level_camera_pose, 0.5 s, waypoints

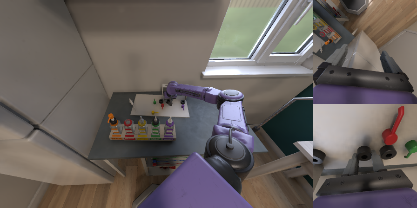R 103 627 647, -4 93 37, -99 0 -11, 38. L -399 119 26, 0 100 0, -79 0 -61, 94. Base. Head -38 46. Camera 653, 0 72 69, 100 0 0
R526657412496593537401500489038 L400530257500600500421500439094 B500500500 E500500

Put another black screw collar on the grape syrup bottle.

R525645405494595532405504470033
